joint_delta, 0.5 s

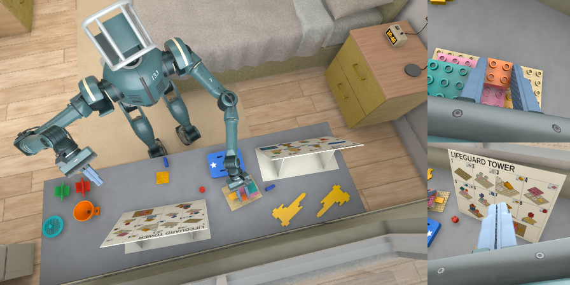R joints 96 76 -52 119 -96 80 31, 462 -315 418, 80 18 -57, 22 -98 1, 0. L joints 72 19 -81 51 -133 41 40, 749 162 54, 73 -7 -68, -9 -100 0, 30. Torso joints 296. Base. Camera 832 -36 1256, -32 17 -93, 51 86 -2

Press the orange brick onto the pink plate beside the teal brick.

R501499500499500502500505 L501504500510494505507515 B500500500
